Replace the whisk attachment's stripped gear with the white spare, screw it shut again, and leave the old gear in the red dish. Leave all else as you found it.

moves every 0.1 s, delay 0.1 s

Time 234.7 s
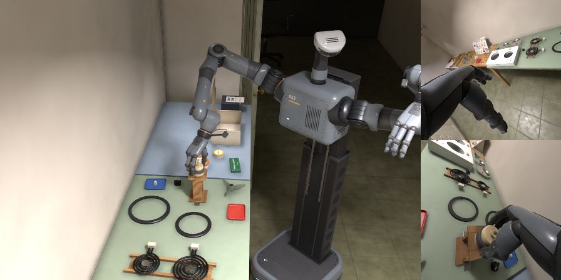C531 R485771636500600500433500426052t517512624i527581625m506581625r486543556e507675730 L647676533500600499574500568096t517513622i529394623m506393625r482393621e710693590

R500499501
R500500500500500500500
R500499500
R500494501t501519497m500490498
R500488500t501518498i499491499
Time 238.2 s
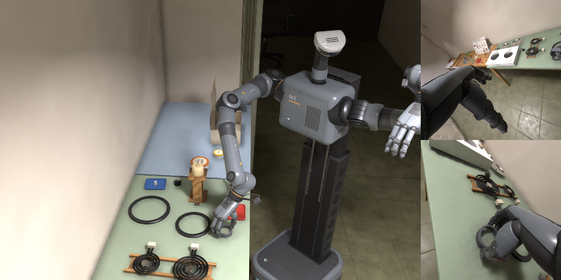C531 R514806575500600500417500445052t517512624i527581624m506580625r486543556e518704658 L647676533500600499574500568096t517513622i529394623m506393625r482393621e711693590

hold
R500501500500501500500
R500503500
R500505501
R500505501
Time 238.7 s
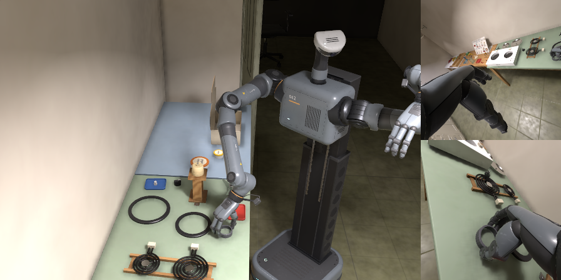C531 R514807575500600500416500445052t517512624i527581624m506580625r486543556e518705658 L647676533500600499574500568096t517513622i529394623m506393625r482393621e711693590

R500504500
R500503500
R500500500
hold
hold
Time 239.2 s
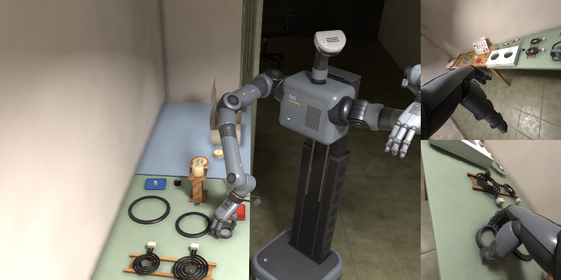C531 R515808575500600500416500445052t517512624i527581624m506580624r486543556e519705658 L647676533500600499574500568096t517513622i529394623m506393625r482393621e711693590

hold
hold
hold
Rt501513499i500494500m500493499
Rt500505500i500498500m500497500
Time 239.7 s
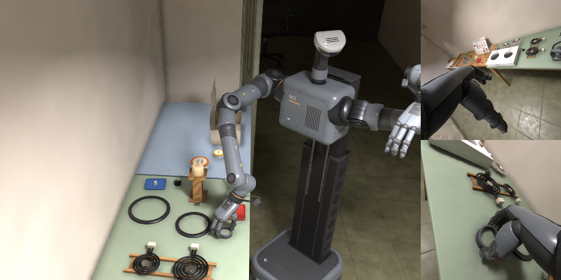C531 R514808575500600500416500445052t517512624i527581624m506580624r486543556e519705658 L647676533500600499574500568096t517513622i529394623m506393625r482393621e711693590

Rt500499500i500501500m500501500
Rt500499500i500501500m500501500
Rt500499500i500502500m500502500
Rt500498500i500502500m500502500
Rt500495500i500505500m500506500r500500501
